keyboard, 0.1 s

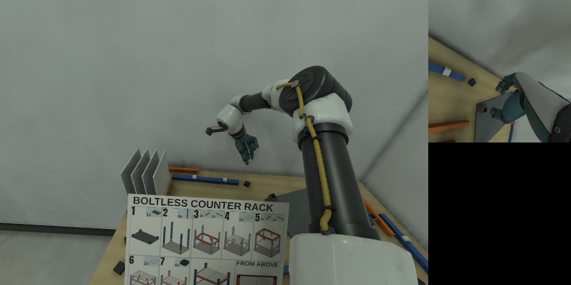R 178 445 574, 39 84 -38, 43 19 88, 40, tips 15 19 124, 24 75 125, 7 75 125, -10 40 66, -21 39 60. Base. Head -42 28. Camera 631, 4 54 84, 100 -7 0

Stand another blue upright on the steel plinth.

B -1 -2 0.4
